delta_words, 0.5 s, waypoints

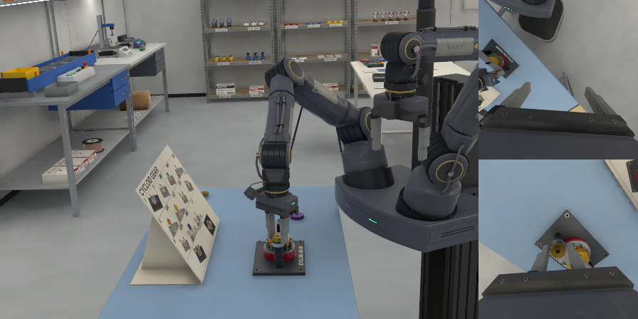R 68 675 1494, 0 100 0, -69 0 72, 36. L 333 393 1299, 0 100 0, 65 0 -76, 110. Base. Camera 775, -1 29 96, 100 5 0

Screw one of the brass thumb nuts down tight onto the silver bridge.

R right 0 cw 1 close 18 L right 0 tipaway 0 B500500500
